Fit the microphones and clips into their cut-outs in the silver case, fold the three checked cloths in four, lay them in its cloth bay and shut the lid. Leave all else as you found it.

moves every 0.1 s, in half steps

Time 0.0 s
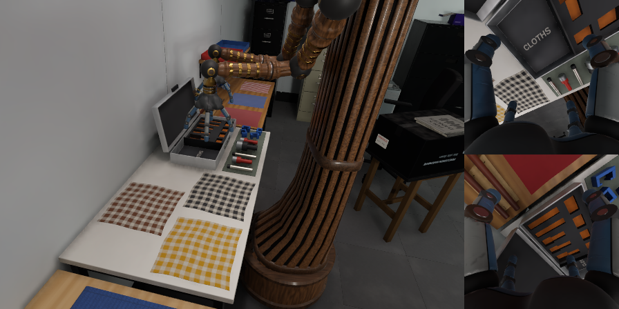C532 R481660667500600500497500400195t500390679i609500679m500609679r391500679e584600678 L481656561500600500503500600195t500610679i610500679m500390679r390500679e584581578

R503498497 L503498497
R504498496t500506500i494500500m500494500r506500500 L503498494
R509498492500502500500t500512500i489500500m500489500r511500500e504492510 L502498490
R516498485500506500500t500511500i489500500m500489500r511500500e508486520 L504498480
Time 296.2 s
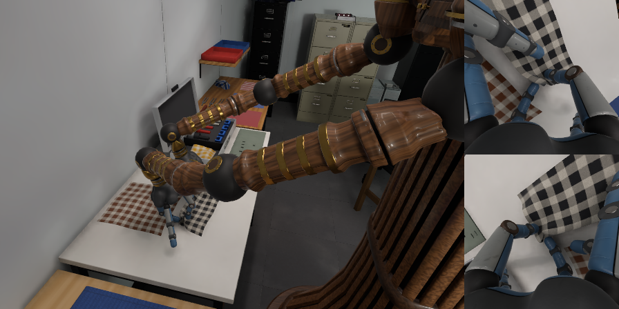C532 R474699499538593500407538500024t500478679i644500659m500522679r354500657e542594524 L464699451537593500593463500024t500522679i646500657m500478679r356500660e506595379

R484494501 L484492501
R484492501 L486490502r497500497
R490490501 L490490498500500500500
Lr496500496
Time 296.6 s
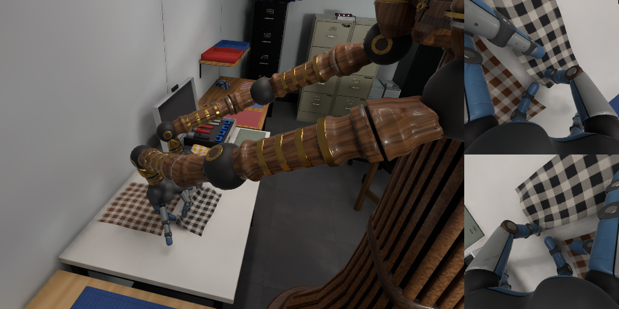C532 R471697500538593500407538500024t500478679i644500659m500522679r354500657e539592521 L460697451538593500593462500024t500522679i646500657m500478679r357500660e505591385

hold
L504496496
Lr496500496
R502496496t500495500m500505500 L503490494t500506500m500494500
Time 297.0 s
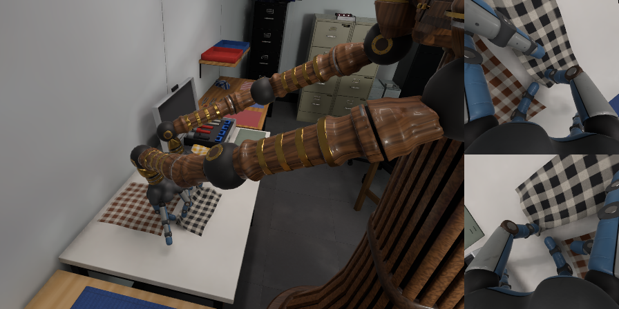C532 R471697500538593500407538500024t500478679i644500659m500522679r354500657e539592521 L460697451537593500593463500024t500522679i646500657m500478679r357500660e505591385

R501492499 L502482493t500511500m500488500
R501486499 L499468490t500512500m500488500
R503482497 L496456484
R503476497 L493450466e480490455
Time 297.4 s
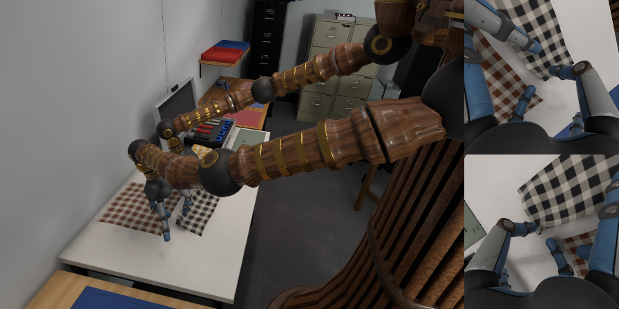C532 R471695500538593500407538500034t500473679i644500659m500527679r354500657e540592522 L459690449537593500593463500048t500534679i646500657m500466679r357500660e503591379

R503470497 L492454442e480494437
R503468497 L490462425e486500429
R506468495500498500500 L490468419e491504432
R510472490497490503500 L490472419500500503500e495506428
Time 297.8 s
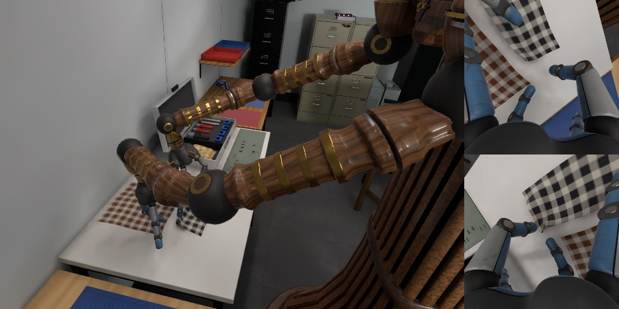C532 R471688499537593501407537498034t500473679i644500659m500527679r354500657e541590526 L456682433536593500593464500050t500535679i646500657m500466679r357500660e500593360

R516474488494476505500 L492472418500500508500e502508417
R518480484494468505500 L496472416500500514500e509512407
R516488477494468508500 L502474417499500520500e516514403
R512494469494468508500 L504476417498500521500e525514406
